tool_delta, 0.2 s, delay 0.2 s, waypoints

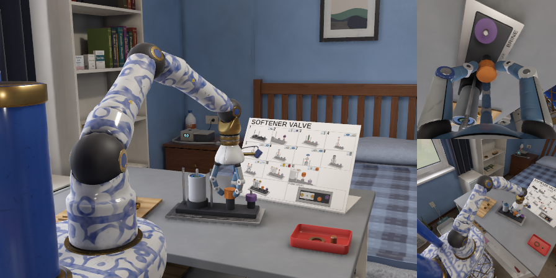R 59 421 1340, 0 100 0, -41 0 -91, 36, tips 0 -25 146, 23 13 146, -23 13 146. Base. Camera 510, 0 19 98, 100 2 0

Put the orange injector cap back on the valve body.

R505500484501496413507t500496500i503501500m498502500 B500500500
